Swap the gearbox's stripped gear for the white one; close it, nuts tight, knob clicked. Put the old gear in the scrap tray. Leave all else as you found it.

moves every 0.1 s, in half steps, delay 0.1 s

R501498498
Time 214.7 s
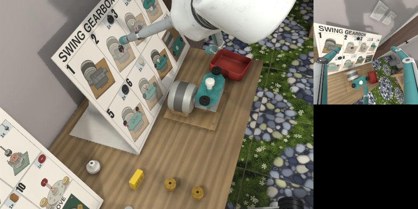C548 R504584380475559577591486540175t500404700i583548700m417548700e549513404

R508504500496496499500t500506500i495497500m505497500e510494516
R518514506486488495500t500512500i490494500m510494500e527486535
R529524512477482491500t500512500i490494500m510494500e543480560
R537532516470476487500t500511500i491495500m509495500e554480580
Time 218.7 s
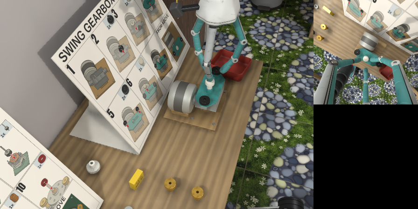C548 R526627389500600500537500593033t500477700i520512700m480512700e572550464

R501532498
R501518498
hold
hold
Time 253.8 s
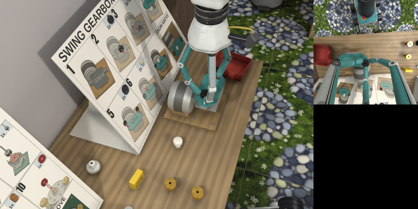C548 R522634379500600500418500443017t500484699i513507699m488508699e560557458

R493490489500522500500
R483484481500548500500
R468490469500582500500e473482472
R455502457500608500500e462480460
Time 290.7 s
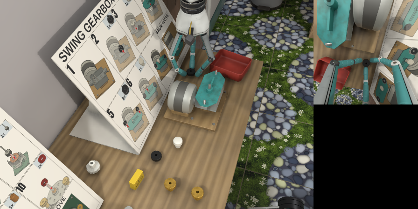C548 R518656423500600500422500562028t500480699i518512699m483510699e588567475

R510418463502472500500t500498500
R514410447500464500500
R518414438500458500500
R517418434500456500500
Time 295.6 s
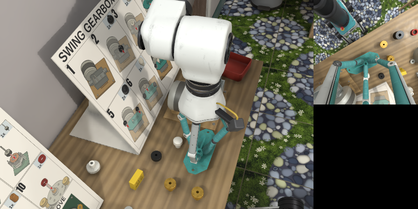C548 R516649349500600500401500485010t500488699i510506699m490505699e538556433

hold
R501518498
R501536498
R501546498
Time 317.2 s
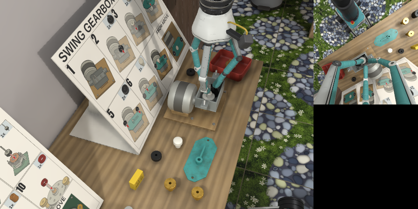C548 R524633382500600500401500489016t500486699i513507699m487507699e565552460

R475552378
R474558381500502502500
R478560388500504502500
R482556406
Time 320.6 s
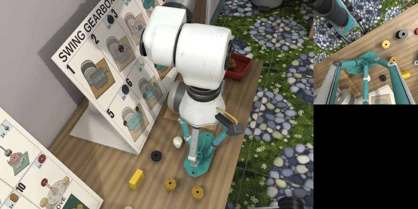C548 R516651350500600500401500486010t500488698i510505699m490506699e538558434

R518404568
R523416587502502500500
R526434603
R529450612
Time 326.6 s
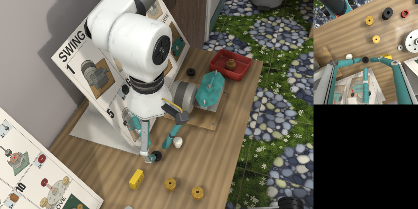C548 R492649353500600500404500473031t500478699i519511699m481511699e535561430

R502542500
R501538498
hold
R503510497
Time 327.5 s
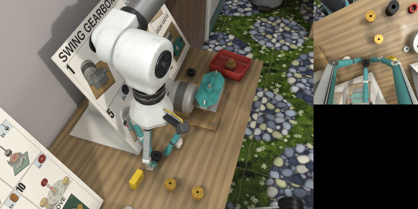C548 R492657353500600500404500473031t500478699i519511699m481511699e534565430

R500498498500494500500
R500498498500494500500t500503500i496498500m504498500
R501498498500494500500t500503500i496498500m504498500
R501498498500494500500t500503500i496498500m504498500
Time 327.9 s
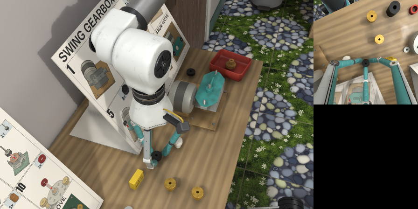C548 R492657353500600500404500471023t500481699i515509699m485509699e534565430

R501498498502494500500t500499501i501500500m500501500
R501496498502494500500t500505499i492495497m508495497
R501482498t500512496i483490493m517491493
R506464501t500518493i477487490m523487490
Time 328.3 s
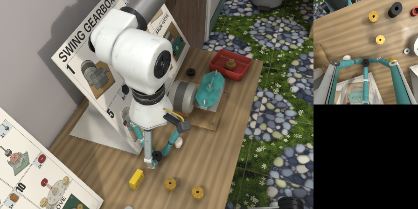C548 R492657353500600500405500467021t500482700i515508699m486508699e534565430

R520436514500496500500
R538418530500490500500t500515494
R557412550500484500500t500514495i477486490e550452562
R574416563500480500500m522489491
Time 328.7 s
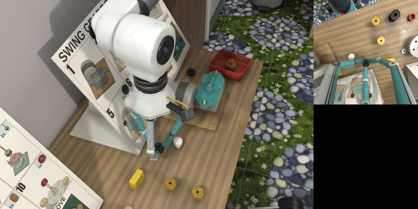C548 R494648355500600500406500465018t500485698i514508699m487507699e536561433

R587426572500478500500
R592438577500476500500
R595452578501474498500
R590468575501474498500
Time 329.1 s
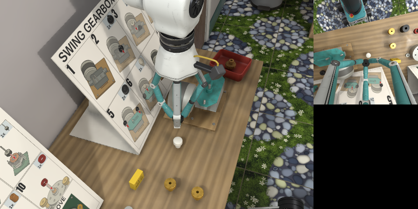C548 R507636367499600500411499454018t500485698i514508699m487507699e548554446

R572490559501478498500e569504564
R551508541501482498500
R530514522
Rt500513496i478486490m522490491
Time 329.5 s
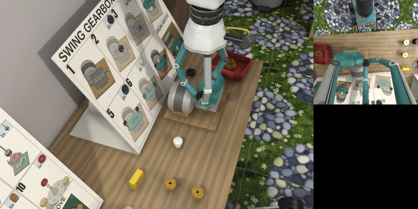C548 R520633378499600500418499443018t500485698i514508699m487507699e559554457

hold
hold
hold
hold
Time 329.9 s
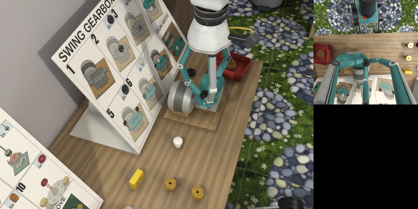C548 R522635379500600500419500441018t500484698i514508699m488507699e561555458

R500500498
R498502499
R500508498
R500510498
R501512498
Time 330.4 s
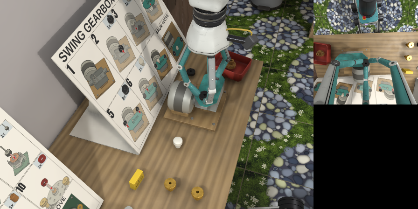C548 R521636379500600500419500441018t500484698i514508699m488507699e560555458

R501512498
R501514498
R501512498
hold
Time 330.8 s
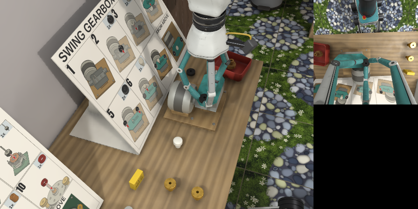C548 R521638379500600500419500441018t500484698i514507699m488507699e560557458

R501502498i476488490m522491491
hold
hold
R501500498500522502500
R503500497500548502500
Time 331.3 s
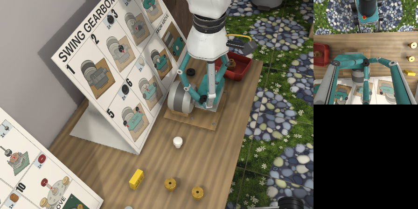C548 R521639379500600500419500441018t500484698i514507699m488508699e560557458

R503500497500584500500m520489492e507490503
R503500495500614500500
R503500495500634500500
R501500496500644500500e506482501
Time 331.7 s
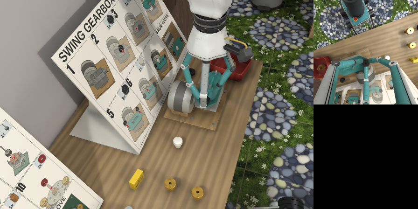C548 R521639379500600500403500476018t500484698i514507699m488508699e560556458

R501500496500646500500
R501500496500648500500
R501500496500648500500i475488489m522490491e505482497
R499500496500648500500
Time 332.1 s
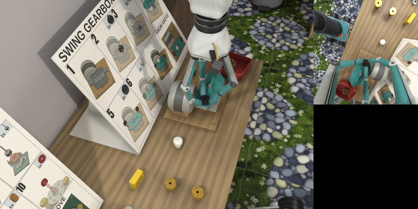C548 R522639379500600500416500554018t500484698i514507699m487507699e561553457

R499500496500646500500
R499500496500646502500e508480500
R499500496500648502500
R499500496500648502500e507478496
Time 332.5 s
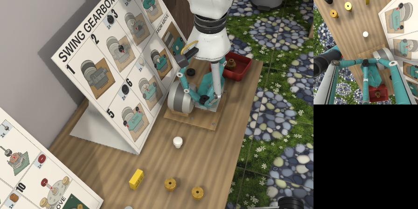C548 R522639379500600500483500598018t500484698i513508699m487507699e561549456

R499500496500648500500
R500500498500646500500e509474496
R498500499500648500500
R500498498500648502500
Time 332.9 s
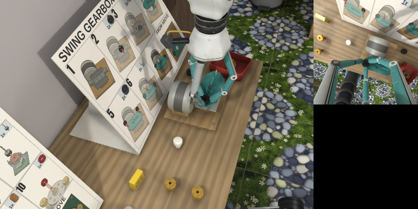C548 R522639379500600500561500579018t500484698i513508699m487507699e561545455

R500500498500648502500e509474494
R500500498500646502500
R500500500500646500500e510470491
R500500500500648500500
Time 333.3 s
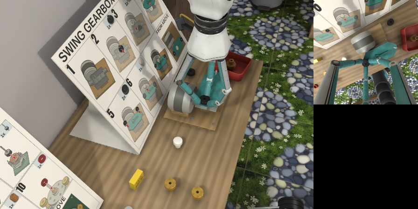C548 R522639379500600500600500508018t500484698i513508699m487508699e562540453

R500500500500648500500
R500500500500648500500e509468488
R500500500500648500500e507482494
R502500500500644500500e504494499
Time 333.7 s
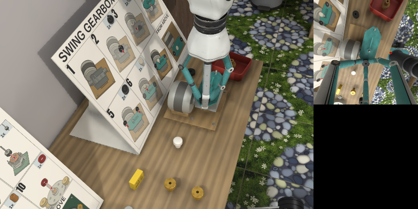C548 R522639379500600500573500432018t500484698i513508699m487508699e563535451

R502500500500630500500t501512497i476487490m523490491
R502500500500610500500
R501500498500572500500
R501500498502538500500
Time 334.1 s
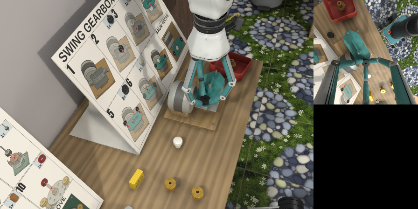C548 R521639379500600500507500400018t500484698i514508699m488508699e564533450

hold
hold
hold
R502500500500500500500
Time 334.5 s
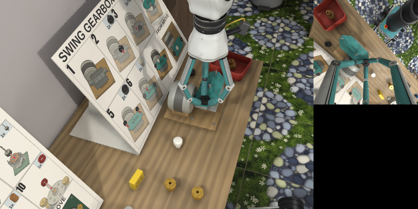C548 R521639379500600500490500400018t500484699i514507699m488508699e564532449

R502500500500496500500t500506498i487494495m511495496
R502498500500492500500t500499500i500500501m500500501
R502496500500474500500i501500500m499500500
R503492497500450500500t500498500i501500500m499501500
R503490497500420500500t500498500i501500499m499501499
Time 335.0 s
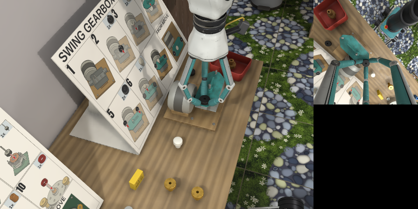C548 R521639379500600500494500400021t500483699i516509700m486509700e564533450

R501490498500392500500t500497500i502501499m499501499e500526516
R501492498500372500500t500499500m499501499e500526516
R501496498500362500500
R501498498500358500500t500499501i501501501m497501501
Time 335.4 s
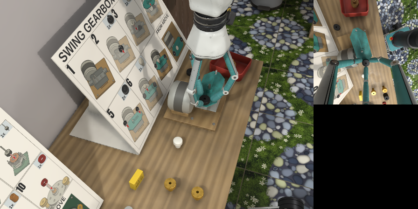C548 R522637379500600500546500411026t500480699i517510699m485510699e564536452

R501498498500358500500
R501498498500356502500e497532513
R501498498500356502500t500499500
R501496498500356502500m499500500
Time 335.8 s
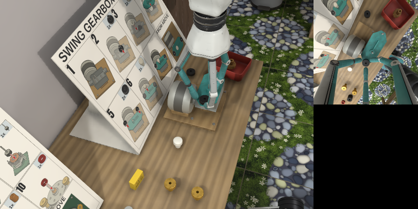C548 R522637379500600500596500472029t500479700i519511700m482511699e563541454

R501498498500356500500e499528513
R501498498502356500500
R501498498502356500500
R501498496500356500500e498528511
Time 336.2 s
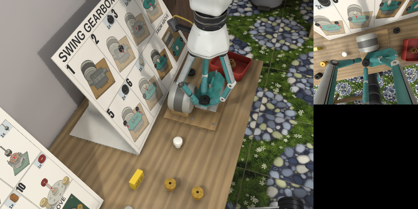C548 R522637379500600500586500551030t500478700i519511700m481511699e562545455

R501498498500356500500
R501498498500356500500
R501496498500356500500e500524508
R501496498500358500500
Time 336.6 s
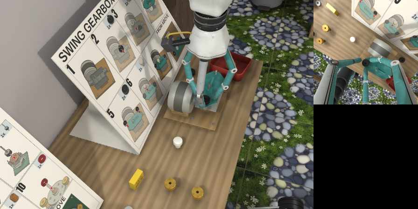C548 R522637379500600500522500598030t500478700i519511700m481511699e561550457

R501496498500358500500
R501498498500356500500e498524509
R501500498500356500500
R501498498500356500500e502520508
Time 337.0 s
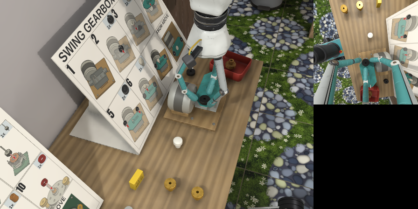C548 R522637379500600500445500583030t500478700i519511700m481511699e561553458

R501498498500356500500
R501496498500356500500e501516506
R501498498502356500500
R501500498502364500500
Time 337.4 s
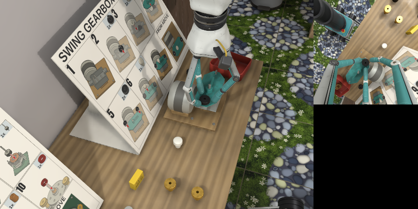C548 R522637379500600500401500517030t500478700i519511700m481511699e560556458

R501506498500380500500e501518506
R501508498500410500500
R501506498500448500500
R501502498500476500500
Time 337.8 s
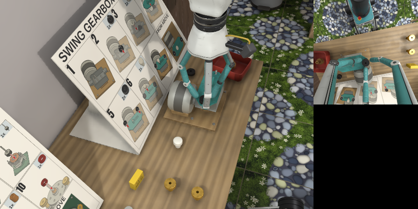C548 R522638379500600500414500450030t500478700i519511700m481511699e560559459

hold
hold
hold
R501498496500502500500t500503500i497499500m502499500
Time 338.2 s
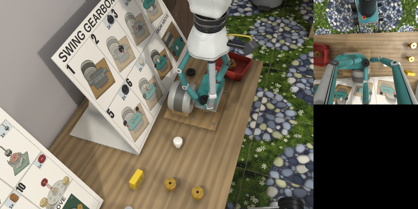C548 R522638379500600500420500441030t500478700i519511700m481511699e560559459

R501498496500504502500t500505500i496497500m504498500
R501498496500506502500t500505500i496497500m504498500
R501498498500506500500t500505500i496497500m504498500
R501498498500510500500t500500499i495498500m504498500
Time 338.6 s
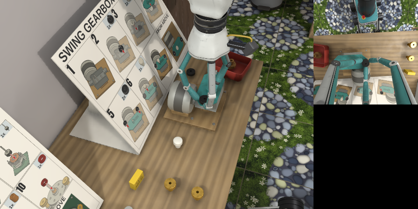C548 R522638379500600500418500442022t500482700i515508700m485509699e560559459

R501498498500516500500i499500500m504497500
R501498498500534500500t500506498i494497498m504497498
R501498498500558500500t500514497i486492495m512493495
R501498498500590500500t500520494i478488490m520488491e504494501
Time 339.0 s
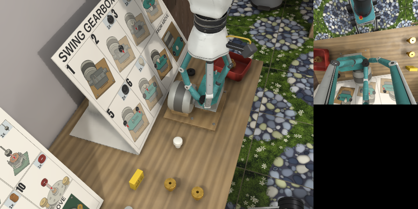C548 R522638379500600500412500453020t500482699i515507700m486508700e560559459

R501498498500616500500t500520493i476487489m522486490
R500498498500634500500i475489489m521485490e506482499
R500498498500640500500t500518494
R500496498500642500500i475491490m520484490
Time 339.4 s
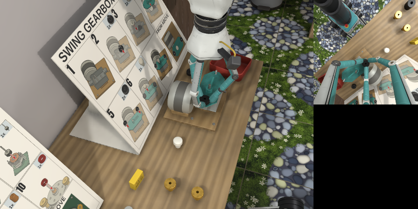C548 R522639379500600500401500515018t500485699i514506699m488509699e560557458

R500496498500644500500e506484501
R500498498500644500500
R501498498500644500500
R501498498500644502500e508480498
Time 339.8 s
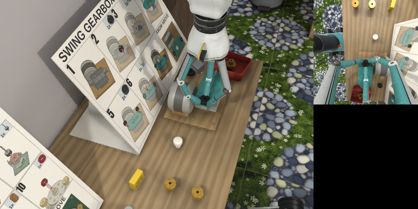C548 R522639379500600500443500582018t500484699i513506699m487508699e560554458

R501498498500644500500
R501496498500644500500
R501496498500644500500e505482495
R501498498500644500500
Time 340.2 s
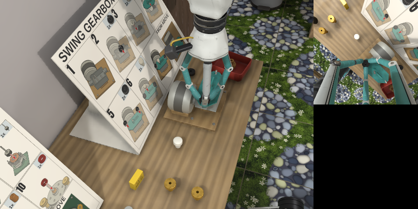C548 R521639379500600500521500598018t500485699i513507699m486509699e561551457

R501498498500644500500e507476494
R501498498500644500500
R501496498500644500500
R501498498500642500500t500517494i475490490m521483490e506476492
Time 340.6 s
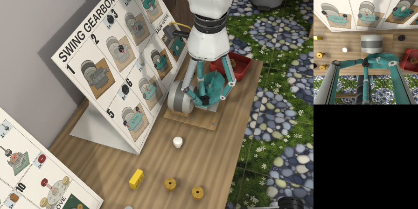C548 R521639379500600500585500552018t500485699i513507699m487509699e562547456

R501498498500642500500
R501496496500644500500t500514496i478493492m517485492
R501498496500644500500i479492492
R501496496500644500500t500515495i478492491m519484491e506474490
